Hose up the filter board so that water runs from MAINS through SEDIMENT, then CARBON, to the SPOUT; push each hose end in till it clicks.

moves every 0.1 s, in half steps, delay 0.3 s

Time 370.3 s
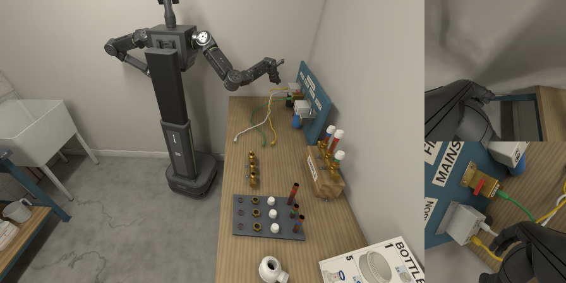C541 R612652587545532583519588456033t513516604i520562605m506562605r492534556l482533550e526623520 L420672632584524452474439425081t513510603i518411604m503410605r489410602l476412586e318606626

L529534508610522504500e572586333
L519550507602518517500e585574342
L509560507589516527500e594560358
L501564506574512533500e595546379
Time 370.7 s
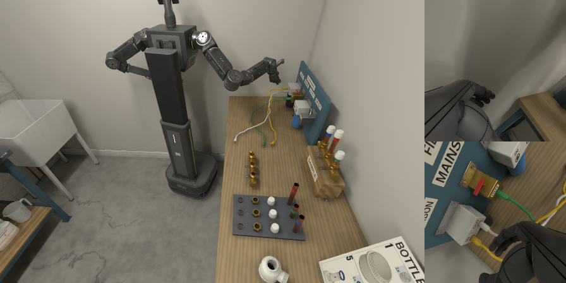C541 R612652587545532583519588456033t513516604i520562605m506562605r492534556l482533550e526623520 L427673633580542457455495411081t513510603i518411604m503410605r489410602l476412586e325621600

L496562503560510534500e588532400
L492554501543508532500e576522424
L492540499530506526500e557514447
L494526499517504516500e536508468
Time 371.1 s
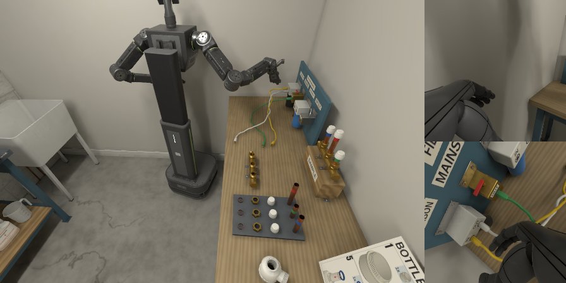C541 R612652587545532583519588456033t513516604i520562605m506562605r492534556l482533550e526623520 L429683635569569478445530422081t513510603i518411604m503410605r489410602l476412586e340630579

Le518504483
hold
L496500503500500502500
hold
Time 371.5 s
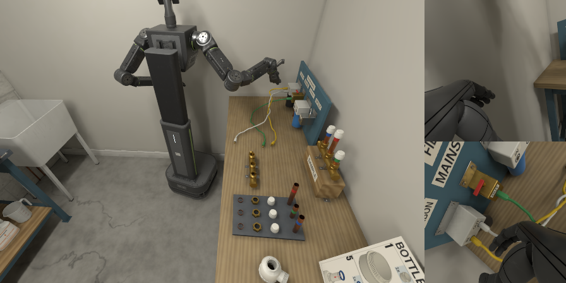C541 R613652587545532583519588456033t513516604i520562605m506562605r492534556l482533550e526623520 L428690635558580489439535429081t513510603i518411604m503410605r489410602l476412586e347632572

hold
hold
B500499498
B500498494
